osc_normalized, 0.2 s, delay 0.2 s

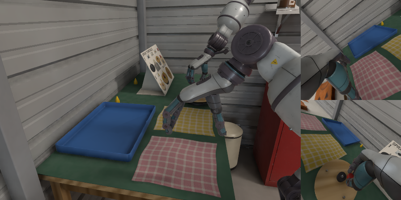R 484 -462 927, 0 -1 -100, 98 21 0, 17, tips 22 38 153, 30 76 155, 6 75 154. L 609 158 997, 0 1 -100, -98 21 0, 119, tips 22 14 152, 30 -130 154, 6 -130 154. Base. Camera 716 654 1290, 3 -92 -38, -100 -2 -3

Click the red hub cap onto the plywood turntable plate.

[-0.013, 0.056, -0.024, 0.000, 0.000, 0.000, 0.97, 0.000, 0.000, 0.000, 0.000, 0.000, 0.000, 0.000, 0.000, 0.000, 0.000, 0.000, 0.000, 0.000, 0.000, 0.000, -1.00, 0.000, 0.000, 0.000, 0.000, 0.000, 0.000, 0.000, 0.000, 0.000, 0.000, 0.000, 0.000]
